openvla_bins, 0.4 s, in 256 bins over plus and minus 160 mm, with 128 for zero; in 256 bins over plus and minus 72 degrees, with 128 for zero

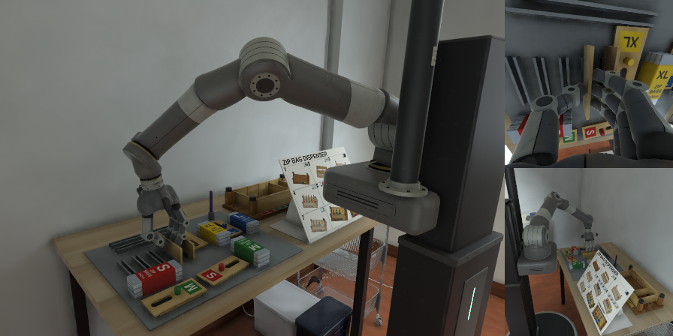R -250 211 939, 13 92 36, 72 -34 61, 5, tips 0 -16 176, 30 13 178, 0 13 178, -30 14 178. Base. Camera 493, 2 -97 -24

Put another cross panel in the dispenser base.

128 128 128 128 128 128 0 128 131 127 128 125 128 128 125 127 128 126 127 128 128 128
